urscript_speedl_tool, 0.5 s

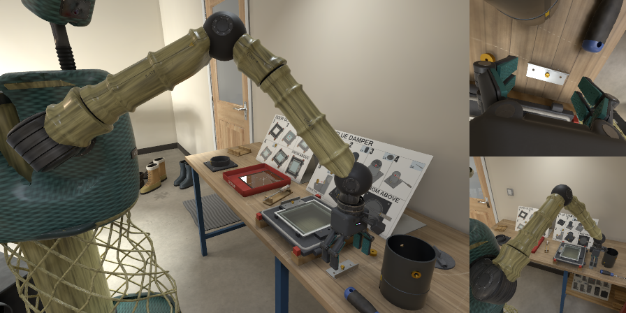R 278 515 596, 1 100 -1, -90 0 -43, 104. Base. Camera 568, -2 33 94, 100 6 0

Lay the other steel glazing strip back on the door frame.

speedl(in_tool([-0.007, 0.001, 0.076, 0.00, 0.00, -0.01]), a=5)
rq_move(18)
set_base([0.000, 0.000, 0.000])
